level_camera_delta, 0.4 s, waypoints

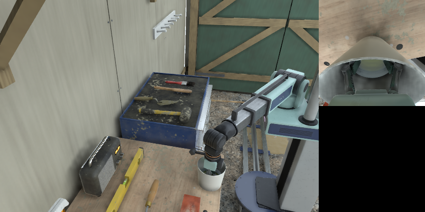R 205 868 757, 0 100 0, 48 0 88, 67. Camera 898, -2 53 85, 100 3 0

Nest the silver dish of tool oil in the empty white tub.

R500512500500500500501
